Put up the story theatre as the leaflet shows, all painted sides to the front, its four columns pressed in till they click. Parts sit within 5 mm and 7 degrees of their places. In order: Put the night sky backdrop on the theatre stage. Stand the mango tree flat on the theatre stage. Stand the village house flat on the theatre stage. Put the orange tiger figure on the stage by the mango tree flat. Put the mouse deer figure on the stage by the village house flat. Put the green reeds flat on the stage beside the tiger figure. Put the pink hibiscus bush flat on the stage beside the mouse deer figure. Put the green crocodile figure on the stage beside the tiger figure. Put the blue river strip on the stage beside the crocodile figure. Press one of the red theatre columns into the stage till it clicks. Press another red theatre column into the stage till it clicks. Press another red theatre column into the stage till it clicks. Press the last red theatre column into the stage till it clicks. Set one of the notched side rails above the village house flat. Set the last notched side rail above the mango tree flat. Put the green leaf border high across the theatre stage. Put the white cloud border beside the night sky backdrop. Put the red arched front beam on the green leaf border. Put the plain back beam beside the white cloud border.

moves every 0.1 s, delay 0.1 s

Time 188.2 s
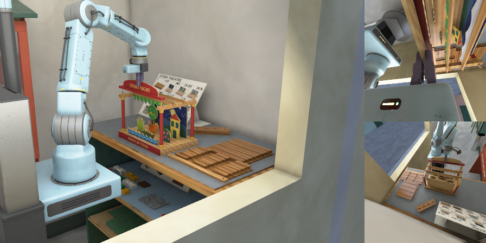C516 R456575662500600500576500565003e412498598

R501509500
R500511500
R500513500
R500509500
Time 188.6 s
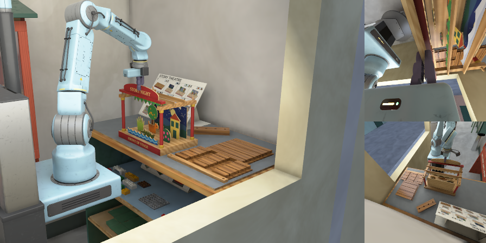C516 R456580662500600500576500565003e412499600

hold
hold
R500500500500500500510
R500500500500500500506
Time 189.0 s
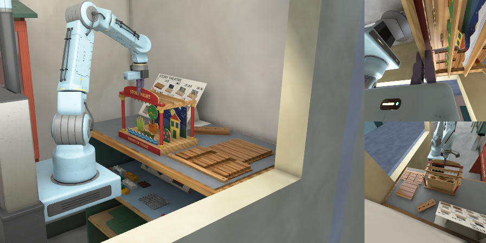C516 R456581662500600500576500565005e413499600

hold
hold
R500497500
R501492500
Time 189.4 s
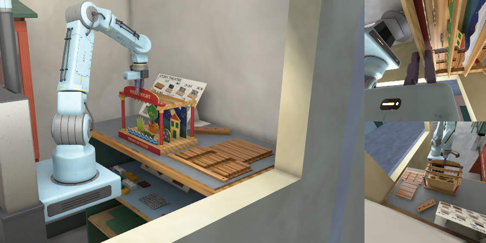C516 R456581662500600500576500565012e413499600

R502482500
R502471499
R509472490500500500524
R521486475
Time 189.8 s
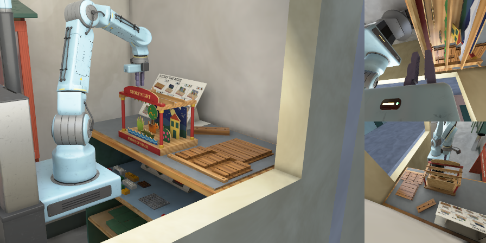C516 R458571660500600500576500565014e413497596

R532499465
R534507461
R534512461
R535512460
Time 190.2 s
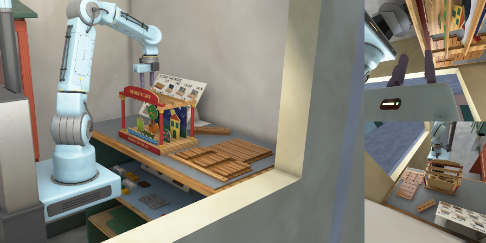C516 R472573644500600500576500565036e418495589

R535512460
R534512460
R534513461
R534515461
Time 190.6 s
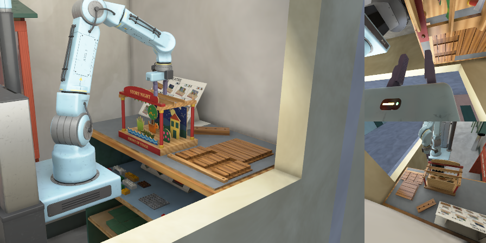C516 R487578626499600500576500565036e424495587

R533518462e516505506
R531522464
R530527466
R528531468
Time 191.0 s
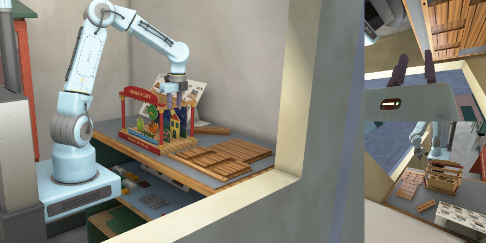C516 R501588610499600500576500565036e433498590

R525536471
R522541475499500499500
R518546479
R514548484
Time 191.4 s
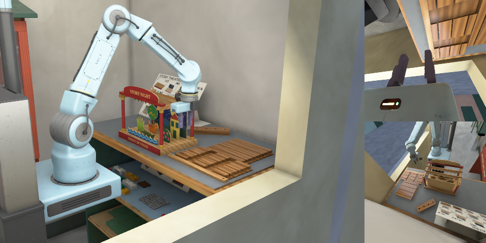C516 R511606599500600500576500565036e447505595

R510549488
R507549492
R504543496
R502533498
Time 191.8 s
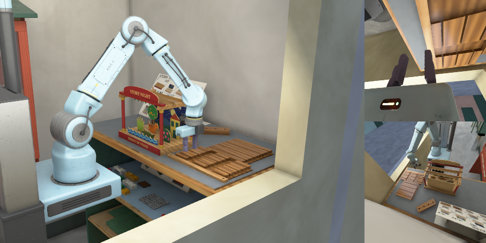C516 R514627595500600500576500565036e461515599

R501521499
R500509500
hold
hold
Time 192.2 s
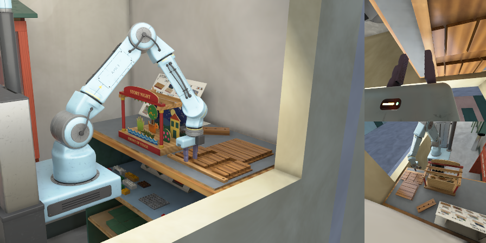C516 R515633595500600500576500565036e465518599

hold
R500510500
R501520500
R504519502
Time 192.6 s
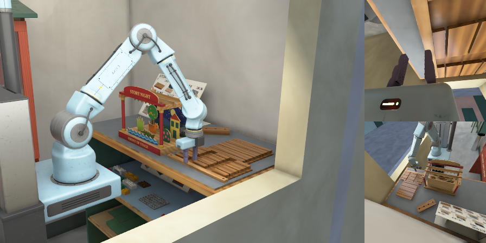C516 R515637595500600500576500565036e467520600

R507511506
R513505511
R517502515
R520500518
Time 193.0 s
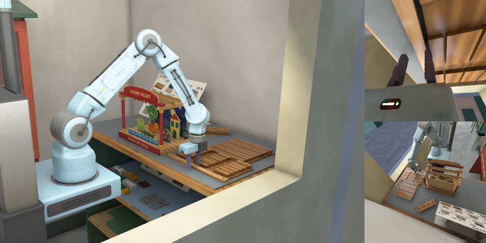C516 R520640599500600500576500565036e470525603

R520500518
R521500518501500500500
R520500518
R519500517
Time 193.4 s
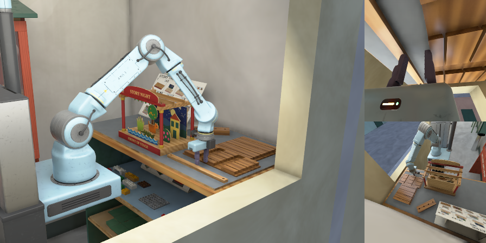C516 R528640606499600500576501565036e473530607

R517500515
R511500509
hold
hold
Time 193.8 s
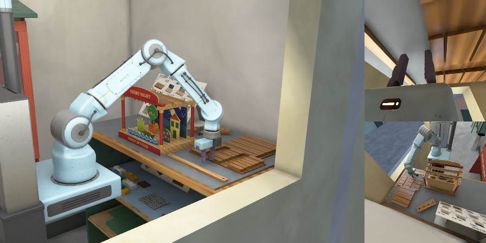C516 R533640610499600500576500565036e474533609

hold
R498495498
R496489496
R495480495
R494477494
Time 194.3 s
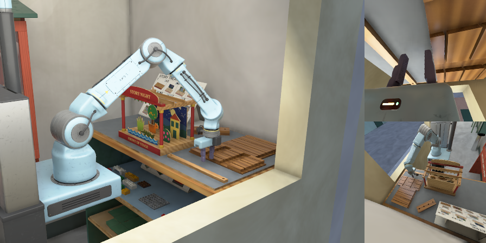C516 R532637609500600500576500565036e472529607

R490490490
R488506488500499500500
R492508492
R497503497
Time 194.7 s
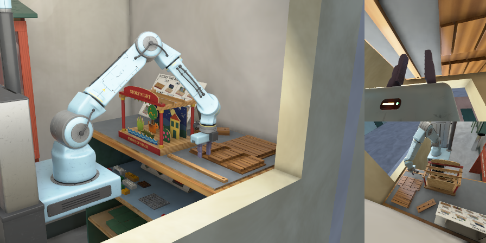C516 R528634605500600500576500565036e470526605

hold
hold
R493504493
R485508487
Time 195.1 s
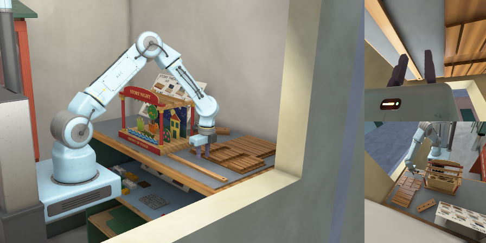C516 R527635604500600500576500565036e470525604

R482511484499501500500
R482514486
R487515490
R493513494
